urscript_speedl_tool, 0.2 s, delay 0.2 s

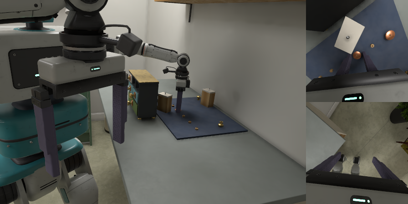R -99 236 361, 0 100 0, -64 0 -77, 128. L 163 472 1152, 0 100 -1, 12 1 99, 45. Base. Camera 497, 2 36 93, 100 -6 0

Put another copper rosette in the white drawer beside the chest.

speedl(in_tool([0.000, 0.000, 0.000, 0.00, 0.00, 0.00]), a=5) # right
rq_move(0) # right
speedl(in_tool([-0.001, -0.002, 0.000, 0.00, 0.00, 0.00]), a=5) # left
rq_move(212) # left
set_base([0.000, 0.000, 0.00])
